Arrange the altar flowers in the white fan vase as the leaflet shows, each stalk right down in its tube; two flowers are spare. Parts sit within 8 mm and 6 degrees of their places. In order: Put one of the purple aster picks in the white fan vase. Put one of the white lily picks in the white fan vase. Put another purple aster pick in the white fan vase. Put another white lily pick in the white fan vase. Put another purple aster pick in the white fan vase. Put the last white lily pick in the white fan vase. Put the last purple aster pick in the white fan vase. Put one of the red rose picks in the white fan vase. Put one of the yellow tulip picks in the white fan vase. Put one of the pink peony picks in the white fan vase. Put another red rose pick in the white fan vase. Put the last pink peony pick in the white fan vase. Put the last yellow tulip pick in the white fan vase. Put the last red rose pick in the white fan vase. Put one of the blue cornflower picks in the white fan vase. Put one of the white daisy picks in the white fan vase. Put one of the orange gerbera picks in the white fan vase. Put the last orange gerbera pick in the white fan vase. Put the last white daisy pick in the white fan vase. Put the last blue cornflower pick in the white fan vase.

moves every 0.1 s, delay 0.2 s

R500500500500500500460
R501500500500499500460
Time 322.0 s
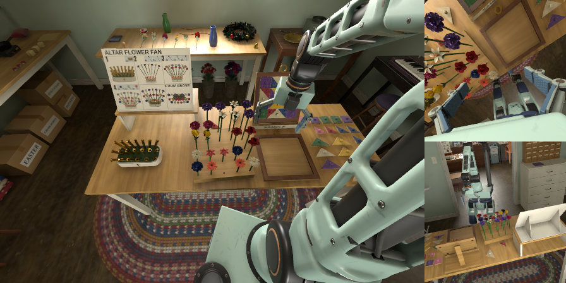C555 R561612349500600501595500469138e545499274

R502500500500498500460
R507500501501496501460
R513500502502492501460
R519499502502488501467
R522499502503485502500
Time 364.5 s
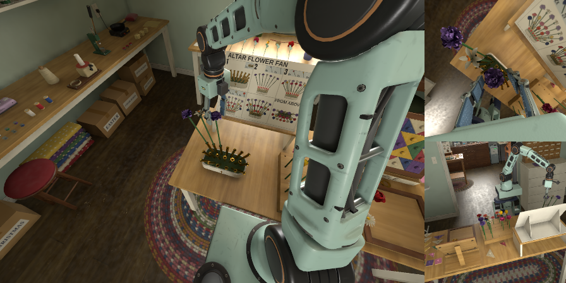C555 R504615365505600497575498566071e534508295

hold
hold
R499496500
R499492501
R499482501
R501474499
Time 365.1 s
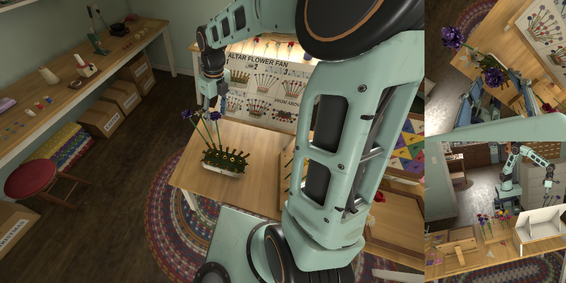C555 R504614365505600498575498566071e534508294

R508472493
R518476487500501501500
R529484479500502501500
R537490472500502501500
R541493469501502501500
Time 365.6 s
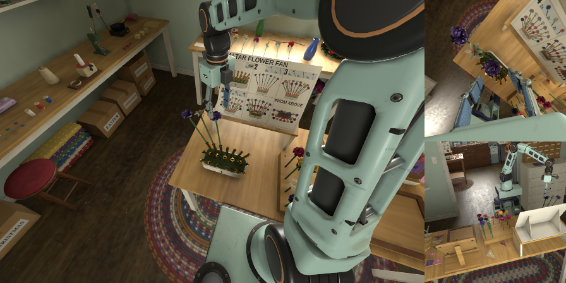C555 R508602362505600498575498566071e537504287

R541494470501502502500
R542495470500502502500
R542496472500502501500
R544498477500502501500
R546500482500502501500
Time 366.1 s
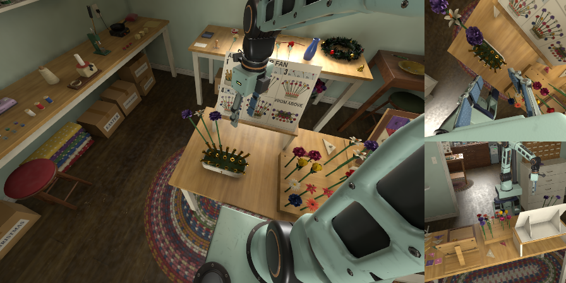C555 R532598345501600500578499563071e541497261

R548503488500502501500
R551506492500502500500
R551507495500502500500
R552507496500502501500
R551507496501502501500
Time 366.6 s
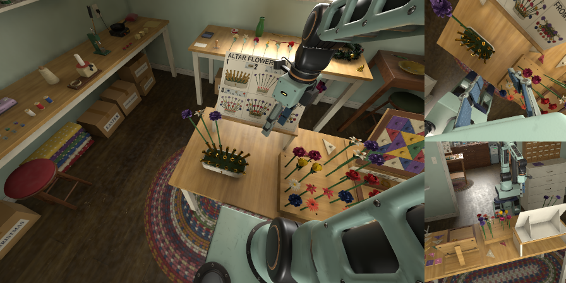C555 R559599337498600502580500560071e543496257

R551506495501502501500
R552506495501502500500
R551507496501502500500
R550507496501502501500
R552507495501502501500
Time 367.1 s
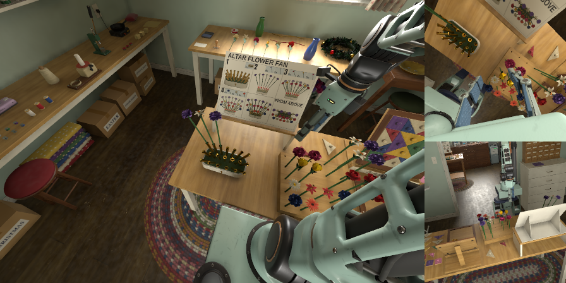C555 R587603335495600503582502557071e550498265

R552507495501502501500
R551506496501502500500
R551506496501502500500
R551507495501502501500
R551507495502502501500
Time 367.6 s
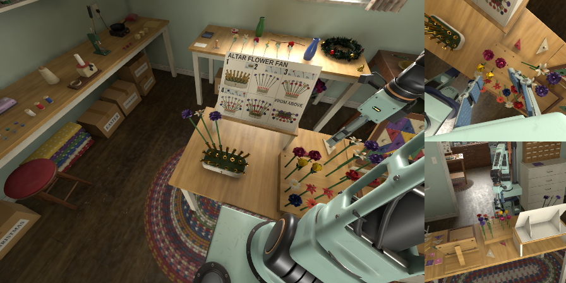C555 R616606332493600505584504554071e564502275

R550508496502502500500
R542509497501502500500
R533510497
R520510498501501500500
R509508499
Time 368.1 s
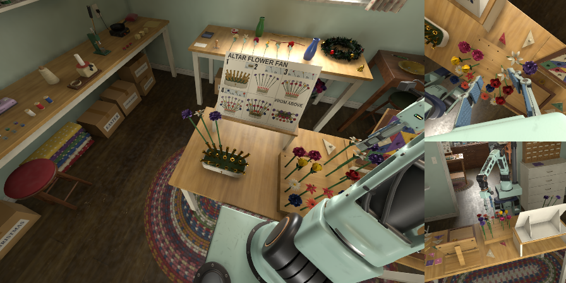C555 R642611330490599506586505551071e580511283

R502505500
R500503500
hold
R500500500
hold
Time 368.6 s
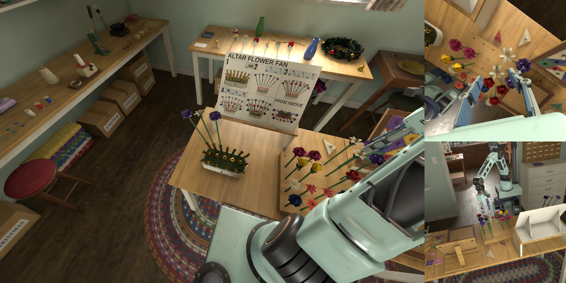C555 R646614329490599507586505551071e582513283

hold
R500503500
R500507500
R501514500
R501521500
R500525499
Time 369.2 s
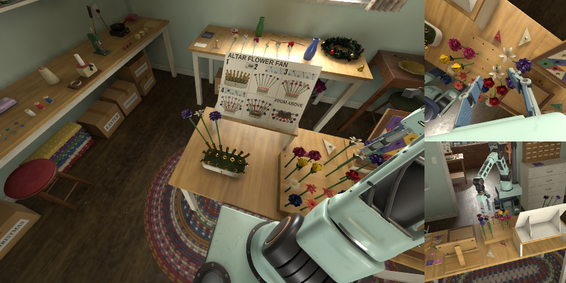C555 R646616329490599507586505551071e583514284

R499524500
R499520500
R499516500e501505507
R499510500e500503505
R500504500
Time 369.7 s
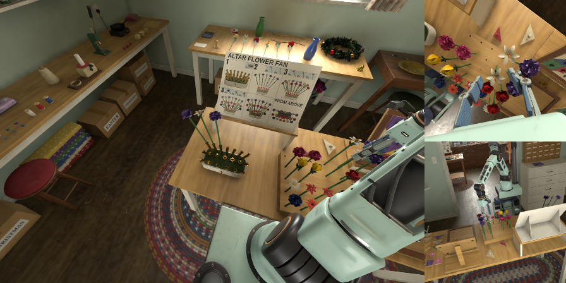C555 R646629329490599507586505551071e586517287

hold
hold
R500500500500500500473
hold
hold
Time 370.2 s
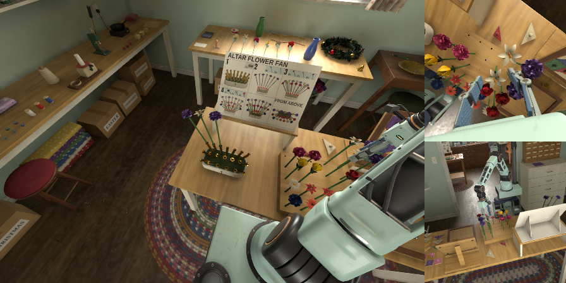C555 R646630329490599507586505551070e586517287

hold
hold
hold
R500500500500500500493
R500500500500500500504
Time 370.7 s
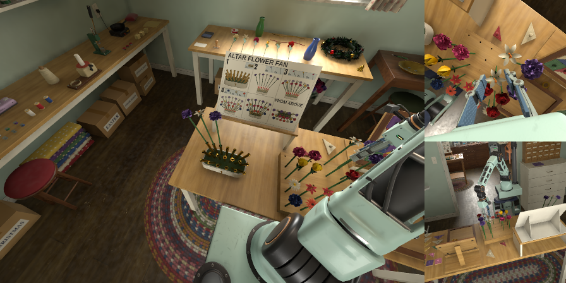C555 R646630329490599508586505551050e586517287

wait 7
R500499500
R500496500
R500488500
R501478501
R502468501
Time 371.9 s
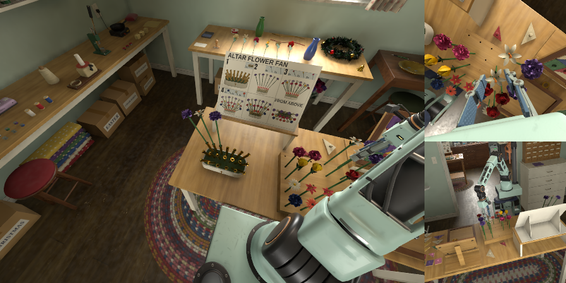C555 R646630329490599508586505551050e586517287

R502460501500499500500
R502453501
R501450501500499500500
R502450501499498500500
R502449501
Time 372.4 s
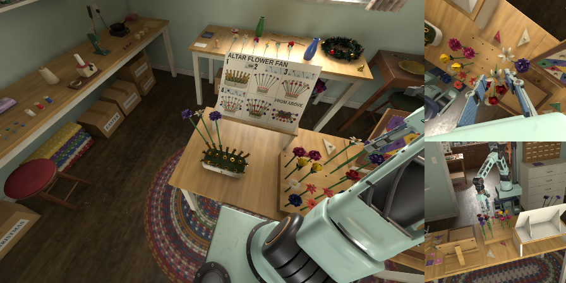C555 R647608330491599508586504552050e580511282

R501449502500499501500
R499451502500499501500
R492459503500498501500
R483469506
R469481509500498500500
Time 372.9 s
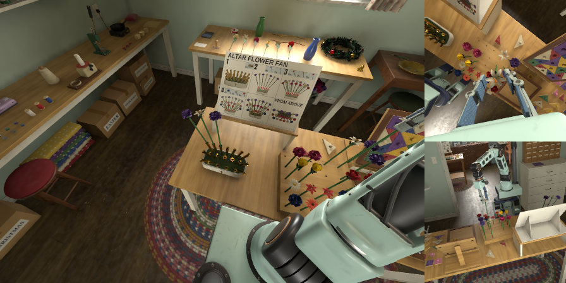C555 R647580330491599507584504554050e578509280

R458491511
R452497511500499500500
R450499512500498500500
R449500512499498501500
R449500512499498501500
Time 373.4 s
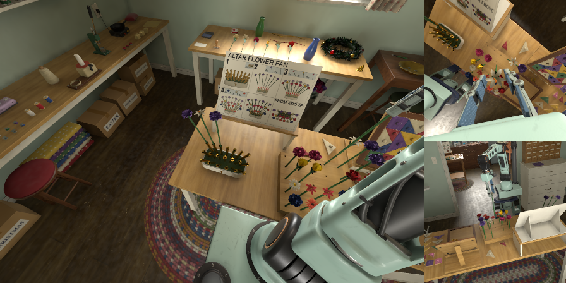C555 R629573335491599507583504556050e567503275

R450500512
R450500512500498500500
R449500512
R449499512500498501500
R450499512
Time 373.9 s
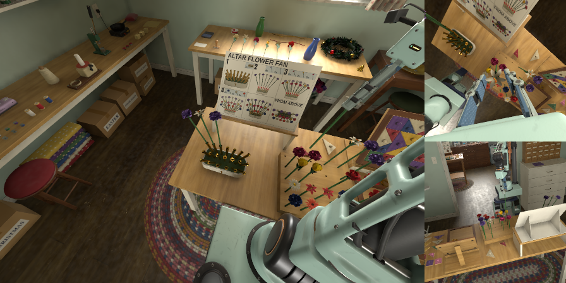C555 R598573342491599506580504559050e552498266

R450500512500498501500
R450502512500498500500
R451504512500498500500
R451508512
R451511512499499501500
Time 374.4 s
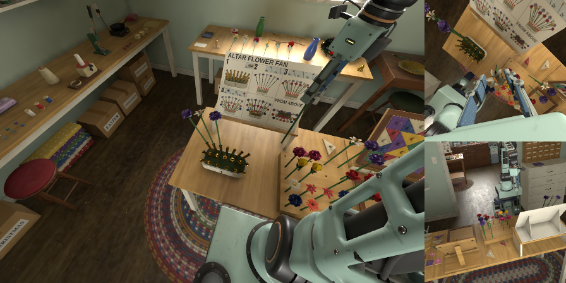C555 R570574349491599505579504562050e546497263

R452514512499498500500
R452516513500498500500
R452516512500498500500
R454516511
R456518511500498501500
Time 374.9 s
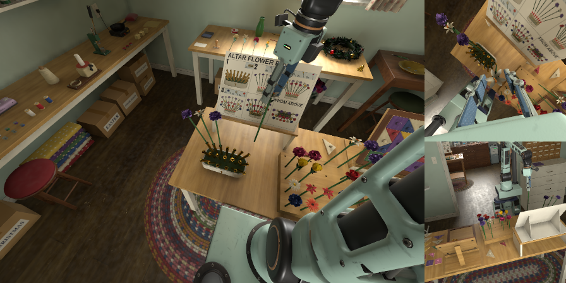C555 R543581356491600504577504564050e544498267

R459519510
R469520508500499500500
R480521504
R491517501
R497511500
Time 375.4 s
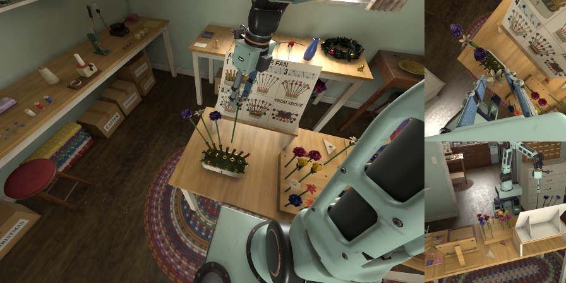C555 R522591361492600503575504566050e542500275

R499507500
hold
hold
hold
hold
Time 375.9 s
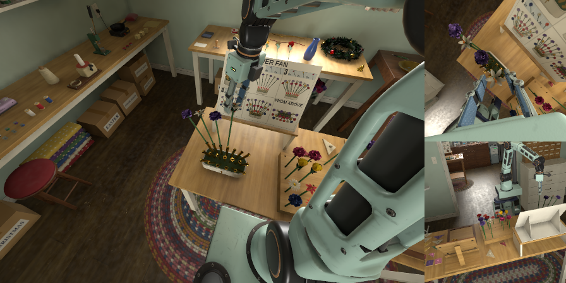C555 R520596361491600503575505566050e542500276

R501500500
R501501500
R500502500
R500505500
R500508499
R500510499499500500500
R500511499
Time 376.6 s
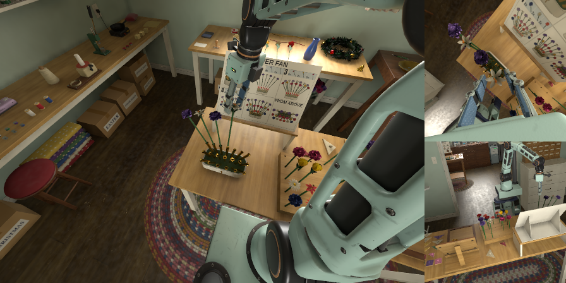C555 R520598361491600503575505566050e542500277

R500513500
R500516499
R499518499
R499519499
R500517499
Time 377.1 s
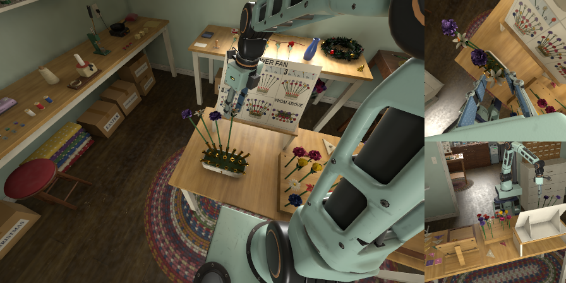C555 R520605360491600502575505566050e542501280

R500514499
R500509499
R500505500
R500505499
hold
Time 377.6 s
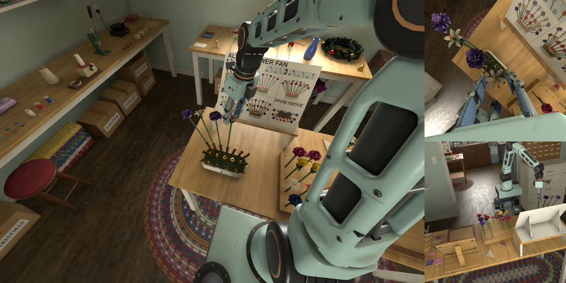C555 R520612360491600502575505566050e542502282

hold
R500506500500500500518
hold
hold
hold
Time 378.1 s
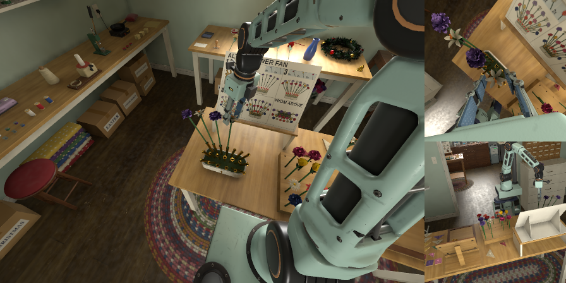C555 R520612360491600502575505566052e542502283

hold
hold
hold
hold
R500496500
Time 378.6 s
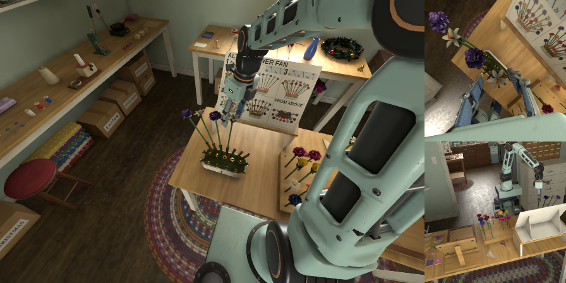C555 R520613360491600502575505566068e542502283

R500492500
R502482500
R505473500
R514471498500501500500
R525475495500502500504
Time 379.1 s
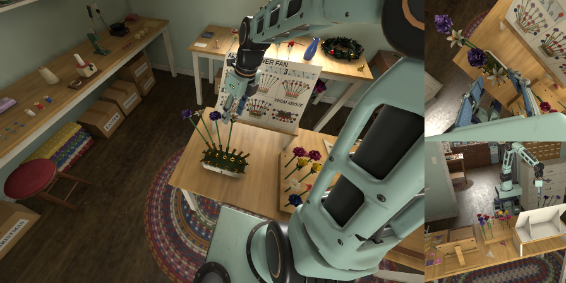C555 R521605360491600503575505566068e542501279

R536481492500503501500
R544488490501504501500
R548491488501505500500
R548492487500505500500
R548492488500504500500
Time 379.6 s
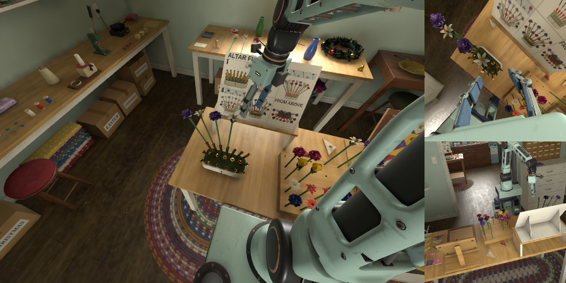C555 R541596355491599505579505561072e544498269

R549492488500504500500
R549493487500505500500
R549492488501505500500
R549492488501504500500
R549493488500504499500
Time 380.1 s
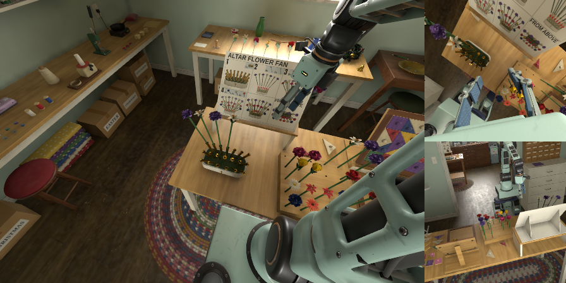C555 R569591348490599507584505554072e547497264

R548496488500505499500
R548498488501505500500
R548504488501504500500
R548509488501504500500
R547513489501505500500
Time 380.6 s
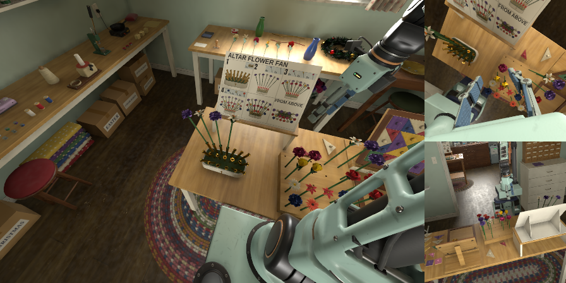C555 R596590342490599509588505547072e553498267

R547515489501505499500
R547516488500505499500
R547516488500505500500
R547516488501504500500
R547516488501504500500
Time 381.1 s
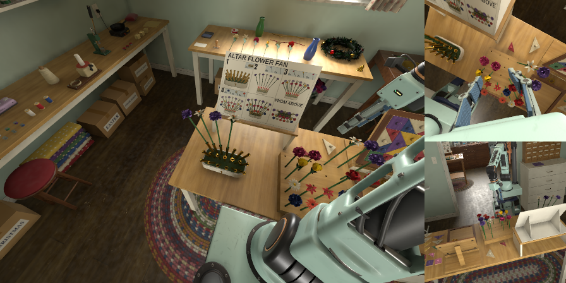C555 R622598335490599511592505539072e565502274

R547515488501505500500
R548516488501505499500e527516512
R547516488501505499500e527517511
R544516488501504499500
R538516490501504499500
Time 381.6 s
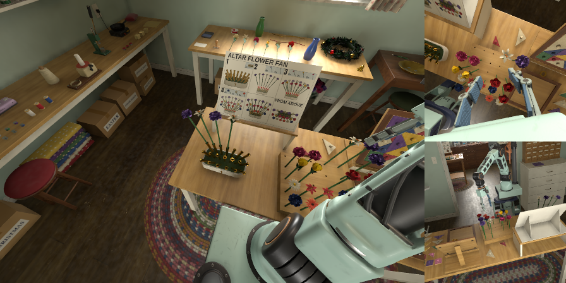C555 R648607329490599513595505531072e581511281

R530516492501503499500
R518513496501502499500
R508509498
R502505500
R500503500
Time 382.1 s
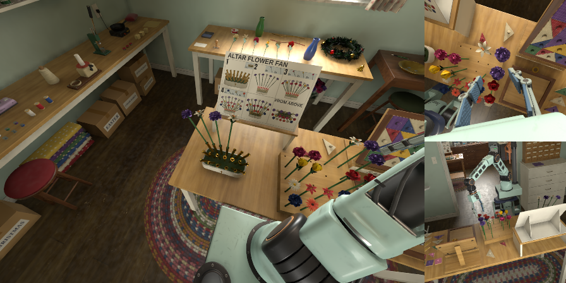C555 R662614325491598515596505527072e591519283

R500501500500500500500
hold
hold
hold
R499503500
R499507500
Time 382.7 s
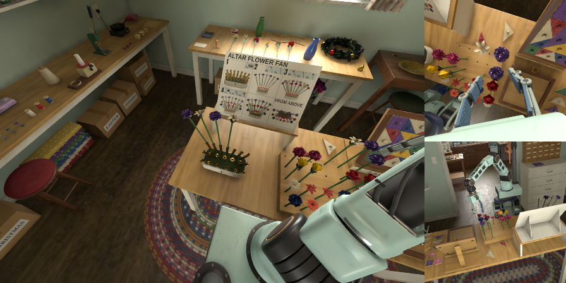C555 R662615325491598515596504527072e592519283

R499514500
R499521500
R499524499
R500524499
R499520500
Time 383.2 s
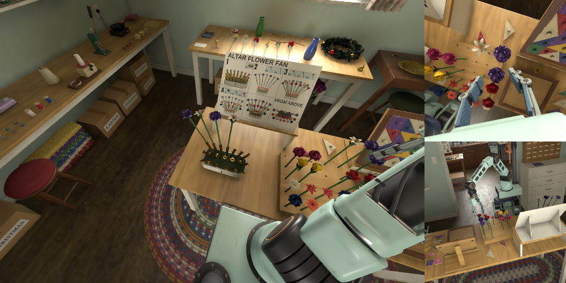C555 R662624325491598515596505527072e593521284

R499515500
R500509500
R500505500
hold
hold
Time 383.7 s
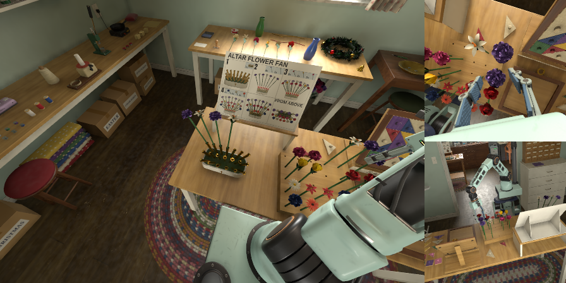C555 R662631325491598515596505527072e595523285

R500500499500500500472
hold
R500500500
hold
hold
